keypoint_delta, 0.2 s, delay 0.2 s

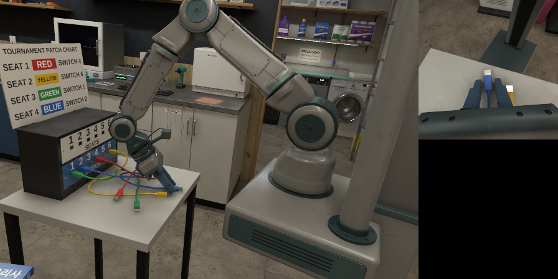R -71 437 802, 61 79 7, 12 0 -99, 24. Base. Camera 453, 3 33 94, 100 -10 0

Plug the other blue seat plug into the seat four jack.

R502497500502500477497500524 B500500500
